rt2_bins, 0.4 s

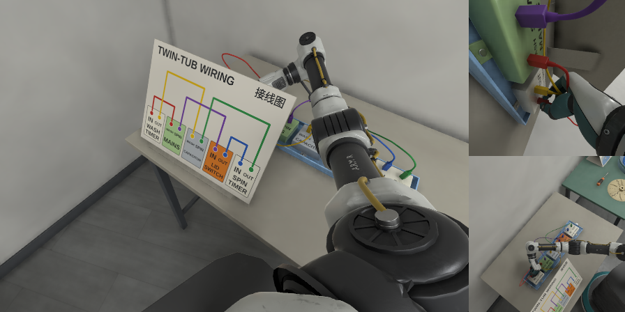R 562 -462 62, 74 29 -61, -37 93 0, 0, tips 15 36 124, 16 57 126, 7 44 64, -10 42 57, -22 42 52. Base. Camera 82 -47 557, 49 -36 -80, -56 -83 3

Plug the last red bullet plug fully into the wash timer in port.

0 128 127 123 129 129 104 255 128 128 128 128 128 128 128 128 128 128 128 128 128 128 128 128 128 128
